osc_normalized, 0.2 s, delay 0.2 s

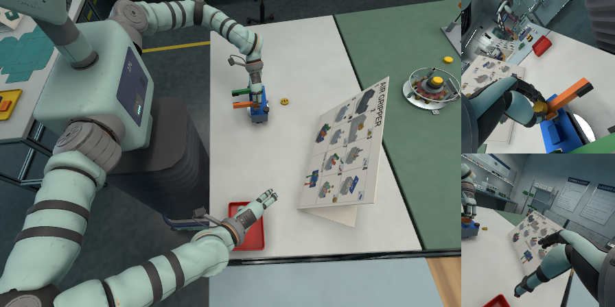R 386 -307 1087, 14 50 -85, 88 32 34, 81, tips 13 -10 103, 18 89 104, 3 90 105. L 419 129 984, 0 0 -100, -17 99 0, 16, tips 6 -25 103, 19 -51 104, 4 -57 105. Base. Camera 386 -480 1714, -9 46 -88, 99 -3 -12

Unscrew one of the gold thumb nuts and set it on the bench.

[0.003, -0.002, -0.001, 0.000, 0.000, 0.000, -1.00, 0.000, 0.000, 0.000, 0.000, 0.000, 0.000, 0.000, 0.000, 0.000, 0.002, -0.001, -0.001, 0.000, 0.002, 0.003, 1.00, 0.000, 0.000, 0.000, 0.000, 0.000, 0.000, 0.000, 0.000, 0.000, 0.000, 0.000, 0.000]
